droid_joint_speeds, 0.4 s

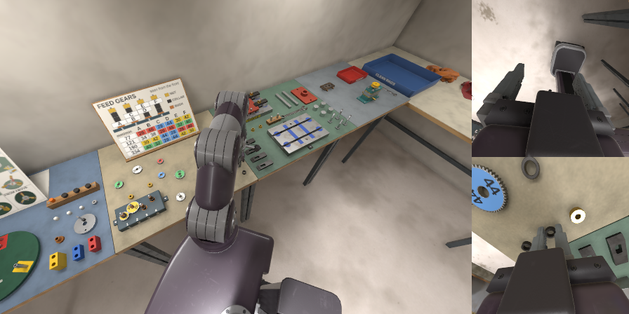R joints 82 46 36 78 0 20 -108, 117 -589 14, 0 0 -100, 43 -90 0, 20. L joints 18 17 5 126 0 32 -18, 356 282 237, 0 0 -100, 0 -100 0, 94. Torso joints 820. Base. Head -72 54. Camera -37 -71 826, 18 -55 -81, -95 -30 0

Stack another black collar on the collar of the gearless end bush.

[-0.22, -0.27, 0.04, 0.22, 0.00, 0.00, 0.22, 1.00, 0.00, 0.00, 0.00, 0.00, 0.00, 0.00, -0.01, 0.00, 0.000, 0.000, 0.000, 0.000, 0.00, 0.00]
